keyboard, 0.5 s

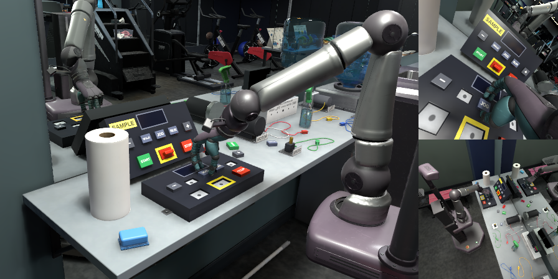R 11 453 943, 0 100 0, -71 0 70, 30, tips 14 24 124, 23 69 125, 6 70 125, -10 43 56, -22 42 52. Base. Camera 514, 2 36 93, 100 -5 0

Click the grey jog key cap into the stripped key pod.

> d17 f6 s15 k3 l3 z3 thumb 1 2 0 middle 0 -1 0 ring 0 -1 4 little 0 -2 5
